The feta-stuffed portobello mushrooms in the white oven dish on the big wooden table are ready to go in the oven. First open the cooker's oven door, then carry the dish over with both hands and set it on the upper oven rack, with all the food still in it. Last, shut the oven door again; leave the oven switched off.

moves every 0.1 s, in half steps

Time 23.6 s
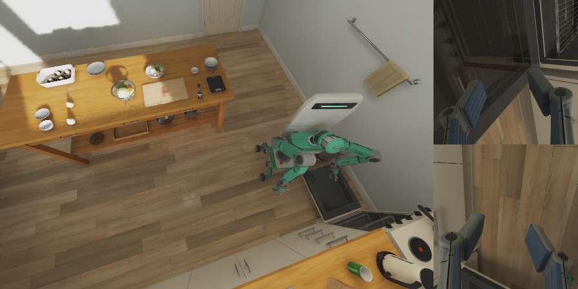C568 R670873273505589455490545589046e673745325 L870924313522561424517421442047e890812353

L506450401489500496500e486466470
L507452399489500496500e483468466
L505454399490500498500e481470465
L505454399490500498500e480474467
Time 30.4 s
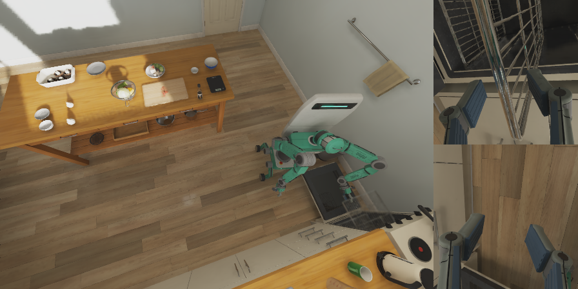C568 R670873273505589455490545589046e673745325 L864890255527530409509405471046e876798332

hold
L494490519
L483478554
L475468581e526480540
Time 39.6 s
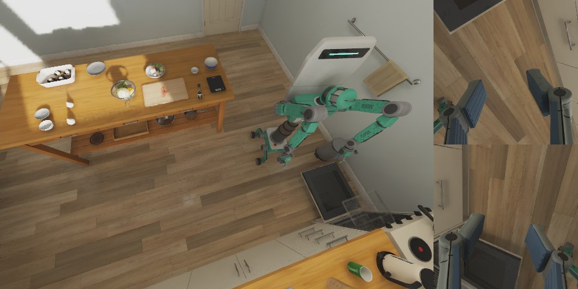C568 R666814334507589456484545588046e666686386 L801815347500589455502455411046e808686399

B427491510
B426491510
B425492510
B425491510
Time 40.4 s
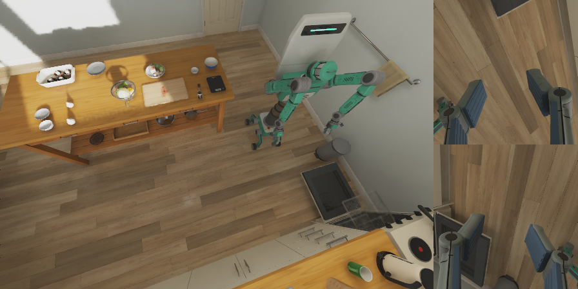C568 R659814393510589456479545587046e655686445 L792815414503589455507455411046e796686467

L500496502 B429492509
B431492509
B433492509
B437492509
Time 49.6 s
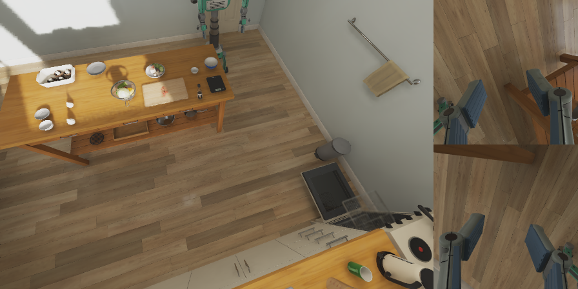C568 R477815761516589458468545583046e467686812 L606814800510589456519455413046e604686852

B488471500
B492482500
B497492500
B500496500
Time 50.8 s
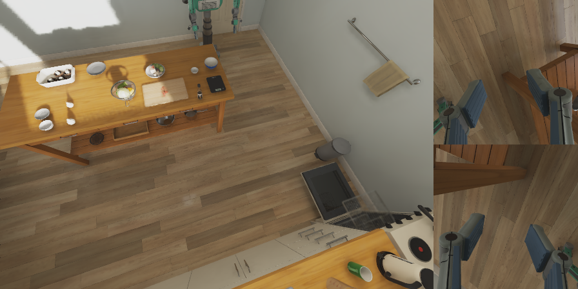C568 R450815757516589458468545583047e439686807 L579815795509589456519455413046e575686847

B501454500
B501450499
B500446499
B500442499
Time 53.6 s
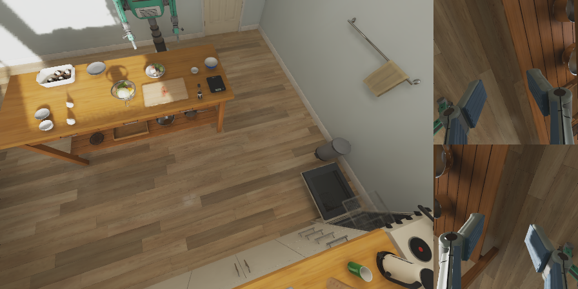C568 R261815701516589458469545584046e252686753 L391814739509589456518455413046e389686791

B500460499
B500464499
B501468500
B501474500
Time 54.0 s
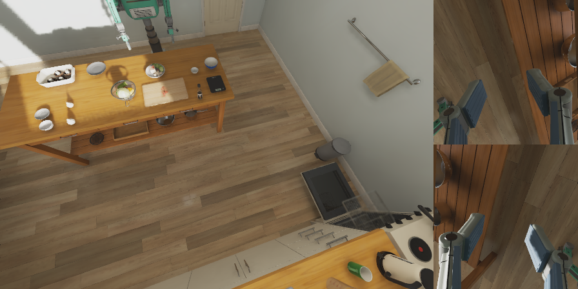C568 R246815697516589458469545584046e237686748 L376815734509589456518455413046e374686787

B500479500
B500484500
B500489500
hold
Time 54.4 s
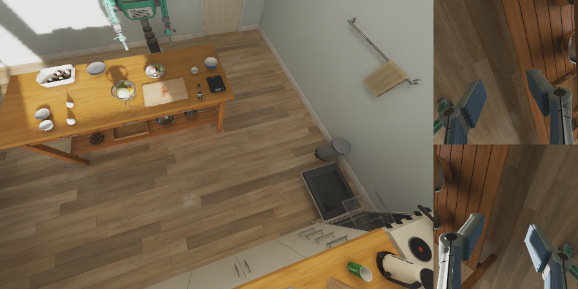C568 R239815695516589458469545584046e230686746 L369814732509589456518455413046e368686785

B500497500
B500495500
B500490500
B501484500
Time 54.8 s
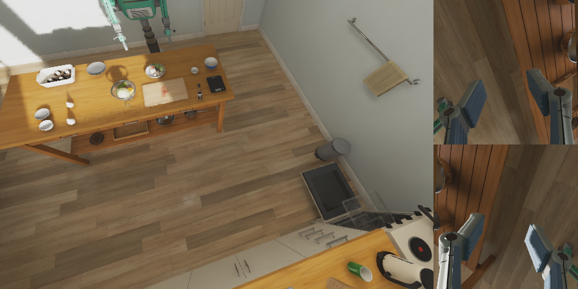C568 R238814695515589458469545584046e228686746 L368815732508589456518455413046e365686784

B501478500
B501473500
B501468500
B502464500
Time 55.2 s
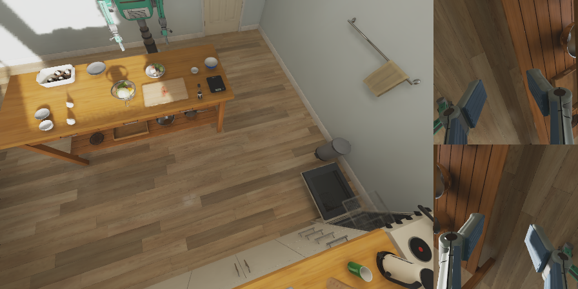C568 R227814691515589458469545584047e217686742 L357815728508589456518455413046e354686780

B502460500
B503456500
B503451500
B503447500
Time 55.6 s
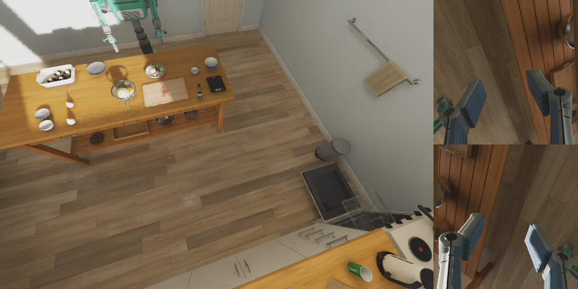C568 R210814685515589458469545584046e199686736 L340815722508589456518455413046e336686774

B502443500
B503440500
B503436500
B503433500
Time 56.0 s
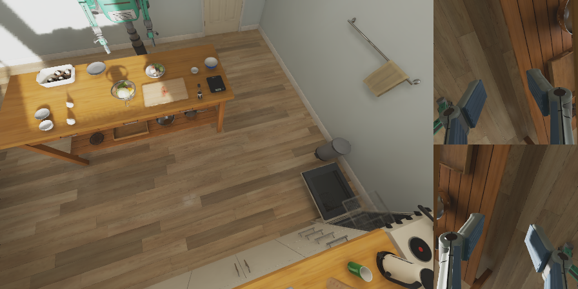C568 R186814677515589458469545584046e175686727 L316815714509589456518455413046e312686766

B503431500
B504429500
B504427500
B503426500
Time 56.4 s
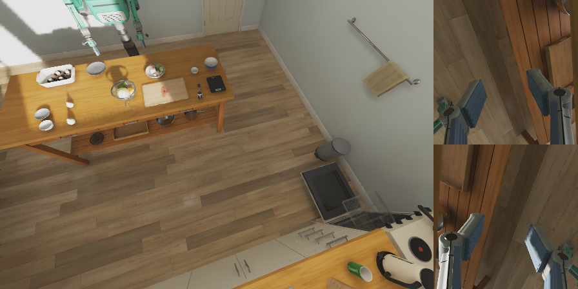C568 R157814667515589458469545584046e147686718 L287815704509589456518455413046e284686757

B503425500
B504424500
B504423500
B504423500
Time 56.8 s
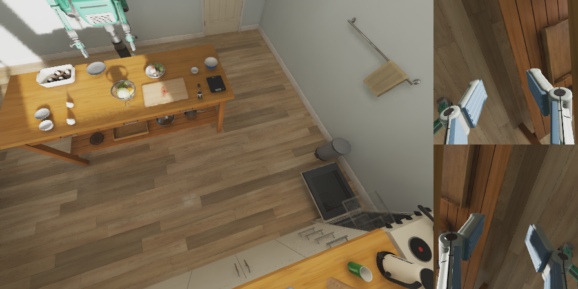C568 R127814657515589458469545584046e116686708 L257815694509589456518455413046e254686746

B504424500
B504424500
B503425500
B503427500
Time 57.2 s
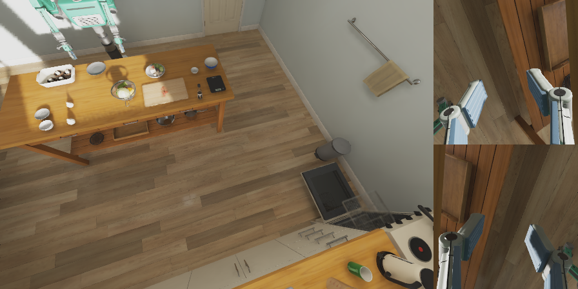C568 R096814647515589458469545584046e086686698 L226815684509589456518455413046e223686736

B503429500
B503431500
B503433500
B503437500
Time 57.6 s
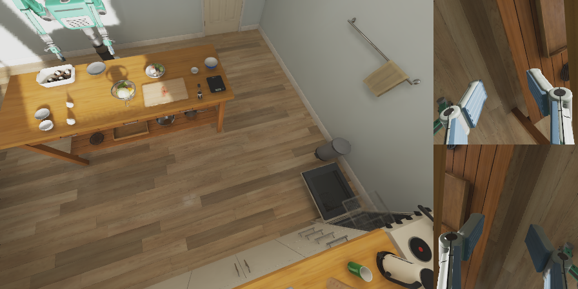C568 R068815637516589458469545584046e058686688 L198815674509589456518455413046e196686727

B503440500
B503443500
B503446500
B503450500
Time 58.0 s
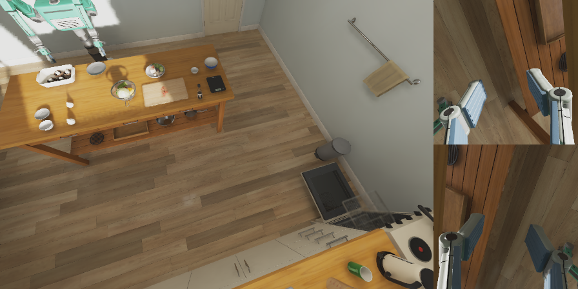C568 R044815629516589458469545584046e035686680 L175815666509589456518455413046e172686719

B502455500
B502459500
B502464500
B502469500
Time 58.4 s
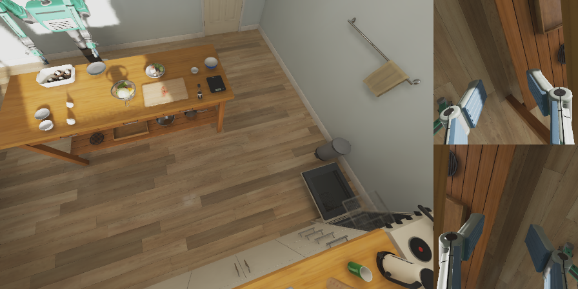C568 R027815624516589458469545584046e018686675 L157814660509589456518455413046e156686713

B501474500
B501479500
B500484500
B500489500
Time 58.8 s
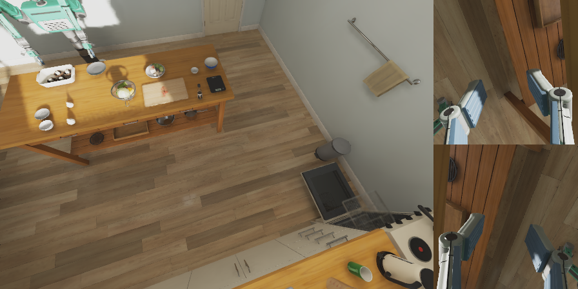C568 R019815621516589458469545584046e009686672 L149815657509589456518455413046e147686710

B500494500
hold
hold
hold
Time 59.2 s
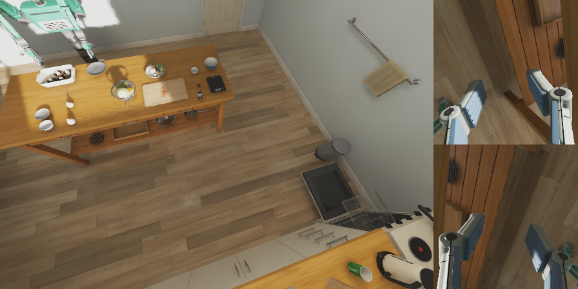C568 R017815620516589458469545584046e008686672 L147815657509589456518455413046e146686710

hold
hold
R500494498498500500500 L498492498498500500500
R510474484489496494500 L502474482488504499500
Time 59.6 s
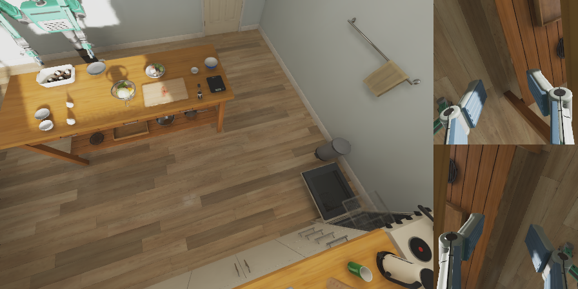C568 R018814620515589457469545584046e008686671 L148814657509589455518454413046e145686710

R521450470480494490500 L505452464478506497500
R527436459474492486500 L506436452470508498500
R530432455470490486500 L505430446468510497500
R531430449470490486500 L506432442468510497500
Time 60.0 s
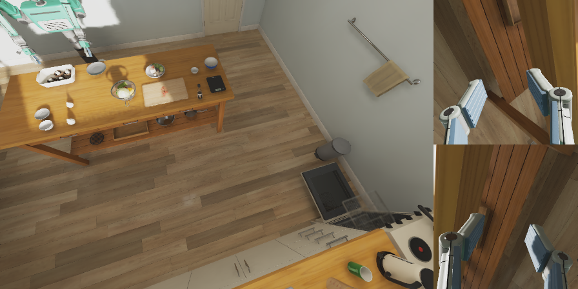C568 R023803612526579444469562573046e006682676 L149803647507579439512439422046e152683717

R532432445470490486500 L507432438466510497500
R535434438471490484500 L508434432466510497500e559518519
R541440433471490484497 L510438424466510497497e560526508
R544446427471492484500 L511444417468510497500
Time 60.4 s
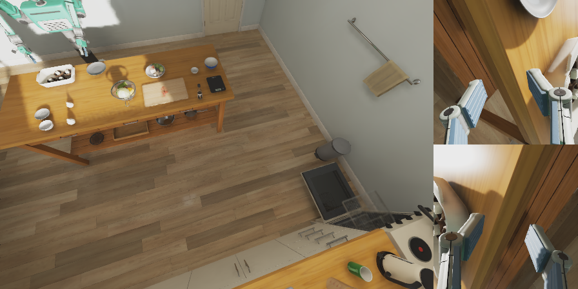C568 R031789599538562431472578556046e004681676 L151790633504562421505421438046e162686721

R547452424470492486495 L511450410468510497496
R547454422472492486500e503528466 L511454410470510498500
R547458424474492486500 L510458412472510498500
R541462433478492487500 L508462422474508499500
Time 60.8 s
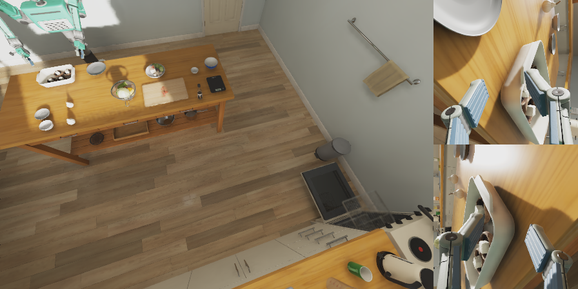C568 R041780582548543424478590537046e005686670 L153780613498544410500410456042e170694718

R532468443482494490500 L506466434478506499500
R517480467 L502478462486504499500
R504492493494500499500
hold
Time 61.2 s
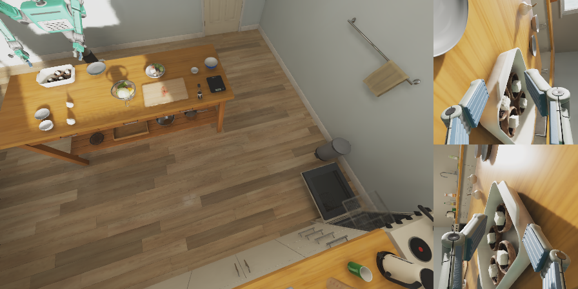C568 R046777574551535422481594529041e006689666 L155776604496534406499406466042e174699715

hold
R498498502
hold
hold
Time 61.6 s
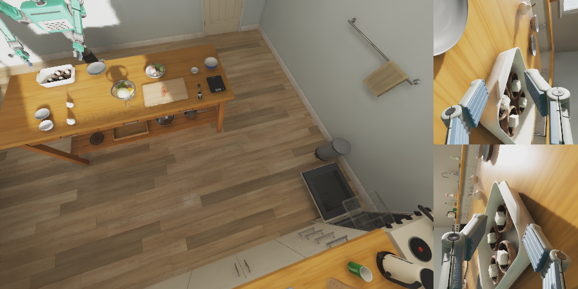C568 R046776574551534421481594528041e006689667 L154776604496534406499406466042e174699715

hold
hold
hold
L496496501
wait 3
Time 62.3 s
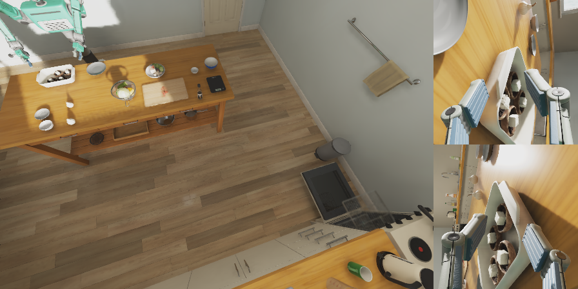C568 R046777574551534421481594528041e006689667 L154776604496534406499406466042e174699715

R503510486493492492500 L488510489490504500500e520538482
R508522473486486487500 L479524475481508502500e534568466
R510536461485484485500 L477538464477510503500e535588458
R513536460481482484500 L475538462473510503500e527592457
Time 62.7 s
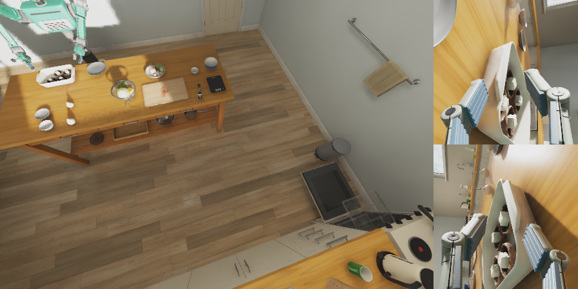C568 R048782568561523424487597519041e003697658 L150782598490522403498402478042e179710710

R510534463481480484500 L472538466471510502500e520596455
R510530463481482484500 L473534464473510503500e507590455
R518526461484486487500 L476524456481508502500e493574456
R527522459488490489500 L480514451487506501500
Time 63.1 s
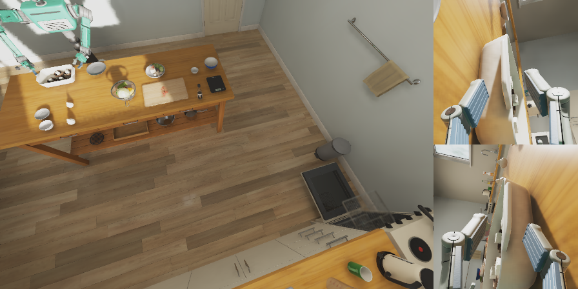C568 R052789559571507430496600505041e000714646 L146789589484505401499400495042e180727701

R534510462493494494500 L486504452
R536502465 L489500455
R535496469 L490496459
R530498474 L493498466
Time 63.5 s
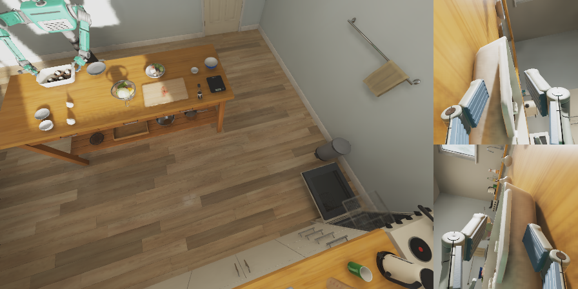C568 R060790551573504431497600503041e002723642 L143790579483504402499400496042e175732694

R524498481 L494498472
R517496485 L494496478
R509496494 L496496489
hold
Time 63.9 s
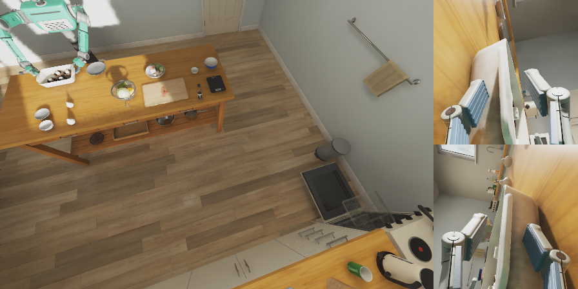C568 R063791548573504431497600503041e005726642 L143790575483504402499400496042e172734692

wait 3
R500496502
L499496504
R499494504
hold
L500496502
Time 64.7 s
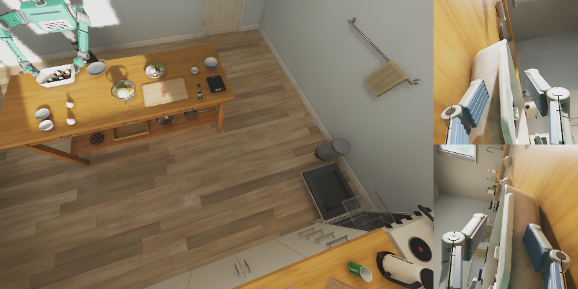C568 R063790548572504431497600503041e005726642 L143790575483504402499400496042e172734692

R500498502
R500498502500500500460 L500496502500500500460
L498496502500500500460
L498496502500500500460
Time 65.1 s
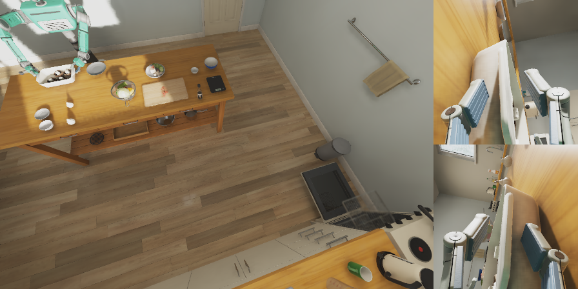C568 R063790548572504431497600503028e005726642 L143790575483504402499400496036e172734692

hold
L499496504500500500474
hold
R498490502
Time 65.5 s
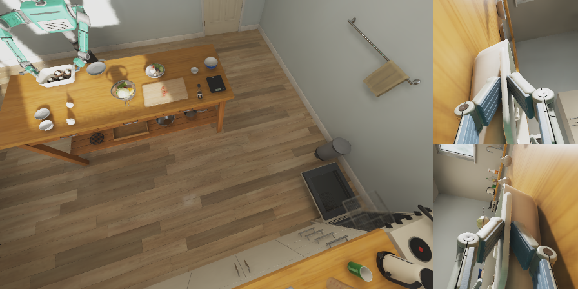C568 R063791548573505431497600504008e005726642 L143791575483504402500400496008e172734692

R498482502 L499482504
R497470504 L499470506e504496503
R496452509 L496452511e506482509
R492436521 L494436521e505470513
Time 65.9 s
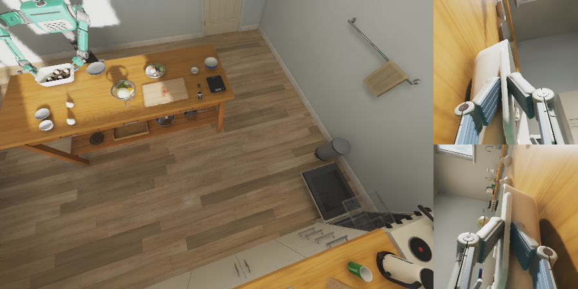C568 R063787549573506432496600505008e005722643 L143787576483505402500400495008e173731693

R487432534 L489432534e506460520
R484436546 L487436544e508460522
R481450563 L483450560e513462527
R479464579496502497500 L482464576498502500500e518468530
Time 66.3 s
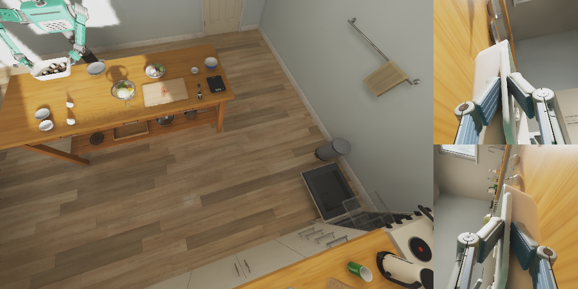C568 R060777559572505431497600504008e003709649 L140777586483505402500400495008e175721699

R477478591e489460522 L480480586498502500500e522476531
R476484593498502500500e489464522 L480484586498504500500
R476488593498502500500 L480490586498504500500
R477490591498502500500 L480490584
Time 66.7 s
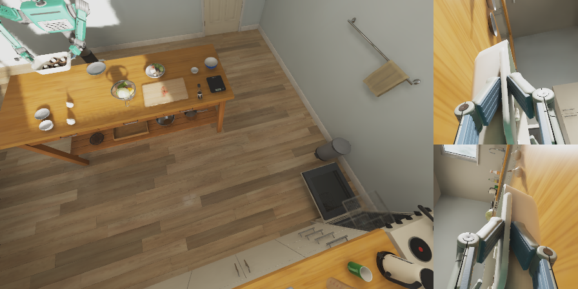C568 R055775578571505429497600504008e001699656 L136775603481505402500400495008e180714708

R476490587 L481490582498504500500
R477490581498502498500 L480490576e515494524
R480490567 L483490562e516500520
R485490552 L488492547e512504513
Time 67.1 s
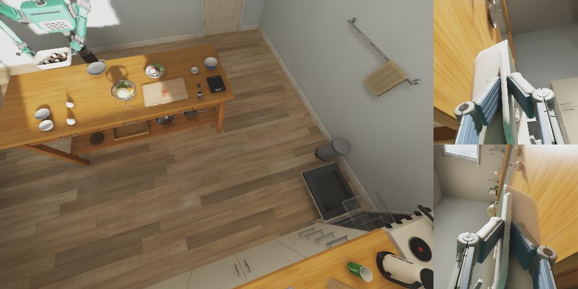C568 R052775594570505428497600504008e000693661 L133775617480505402500400495008e184711714

R492492529498500500500 L494494527498502500500e507504506
hold
R496494501
L496492501498502498500
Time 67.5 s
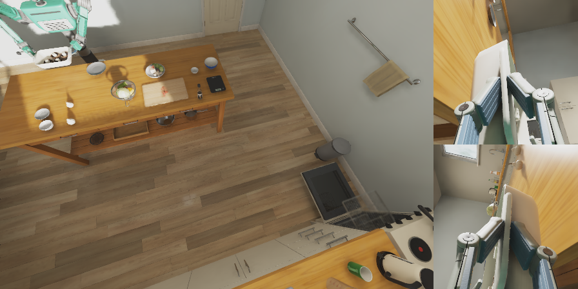C568 R051775596569505428497600504008e001692662 L132775619480505402500400495008e185711715

hold
hold
B500502500
B500506500
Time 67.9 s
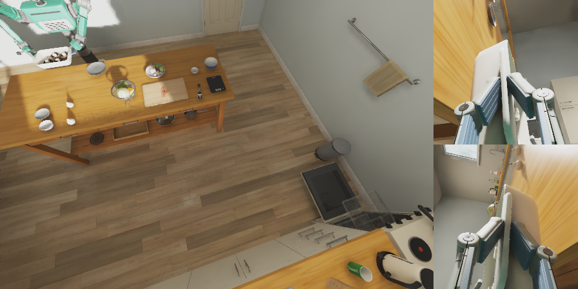C568 R051775596569505428497600504008e001692662 L132775619480505402499400495008e185711715

B500511500
L503492507 B499516500
B499520500
B499524500
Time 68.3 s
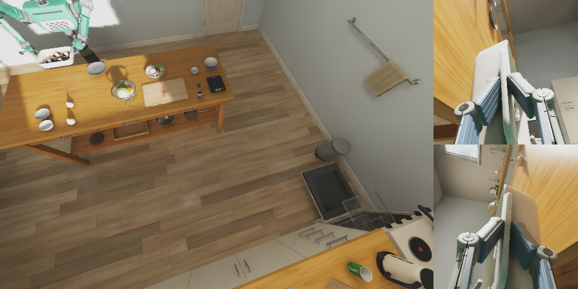C568 R058775598569504428497600504008e006692663 L139775621480505402499400495008e190711717

B499528501
B499532501
B499536500
B499540500
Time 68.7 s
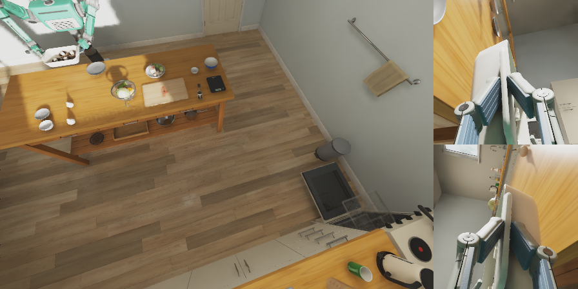C568 R072775602570505428497600504008e019692667 L152775626480505402499400495008e203711721

B498544501
B498548501
B498551501
B498554501
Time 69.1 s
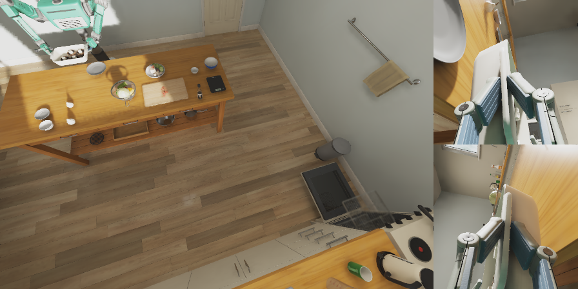C568 R092775609570505429497600504008e039692674 L173775633480505402499400495008e222711728

B498557501
B498561501
B498563501
B498566501
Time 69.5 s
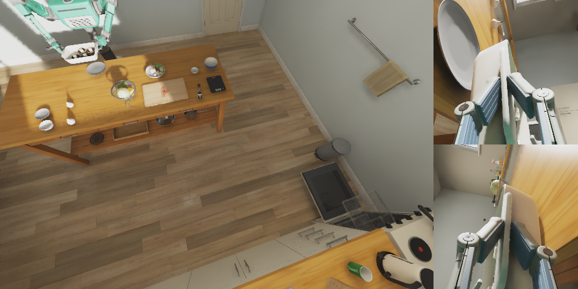C568 R117775617570505429497600504008e063692681 L198775641480505402499400495008e246711736

B498568501
B497570501
B497571501
R499490506 B497573501
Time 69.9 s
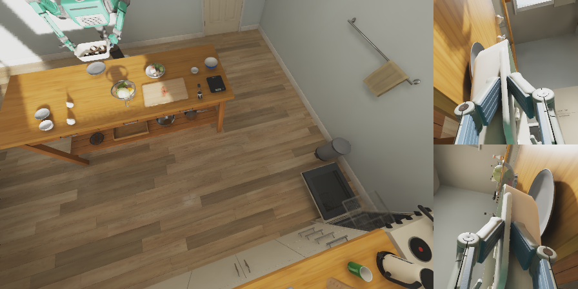C568 R146775626570505429497600504008e091692690 L226775651480505402499400495008e274711746

B498575501
B498576501
B497577501
B497578501
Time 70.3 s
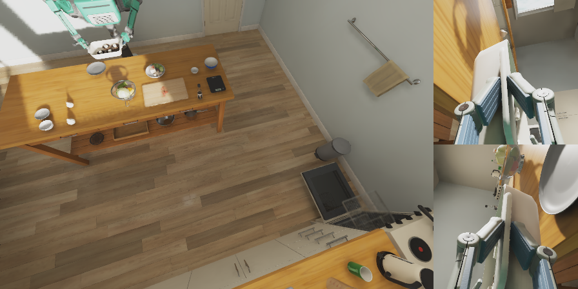C568 R177775637570505429497600504008e122692700 L258775661481505402499400495008e305711756

B497578501
B497577501
B497577501
B498577501
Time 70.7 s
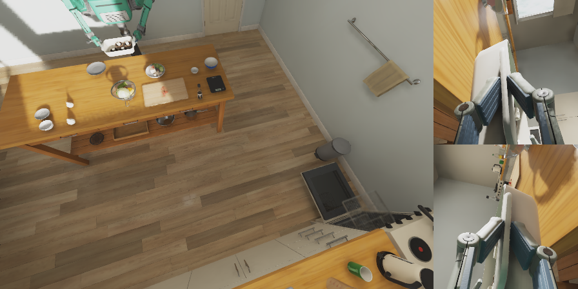C568 R209775647571505429497600504008e153692711 L289775672481505402499400495008e336711768

B498577501
B497576501
B497574501
B497572501
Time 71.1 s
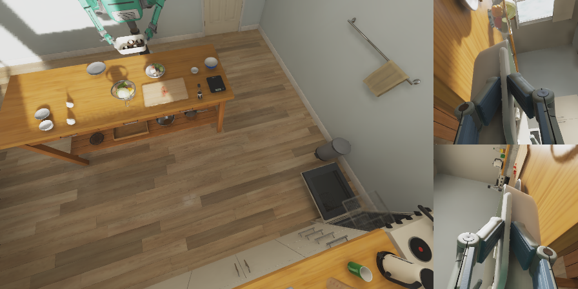C568 R240775658571505430497600503008e184692721 L320775683481505402500400495008e367711778

B497571501
B498569501
B498567501
B498565501
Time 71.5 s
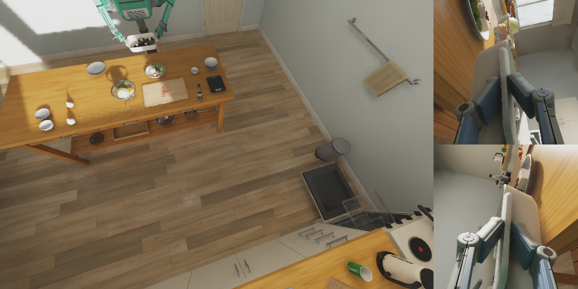C568 R268775667571505430497600504008e212692731 L348775692481505402500400495008e395711788

B497562501
B498559501
B498556501
B498553501
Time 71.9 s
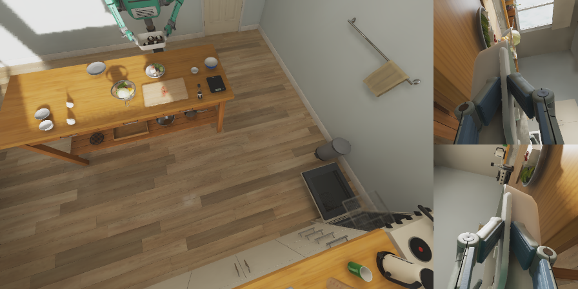C568 R292775675571505430497600504008e236692739 L372775701482505402500400495008e419711797

B498549501
B499546500
B499542500
B498539501
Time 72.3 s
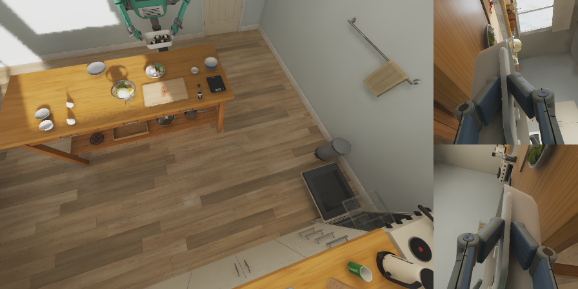C568 R310775682571505430497600504008e255692745 L390775707482505402500400495008e437711803

B498534501
B499530500
B500526500
B499522500
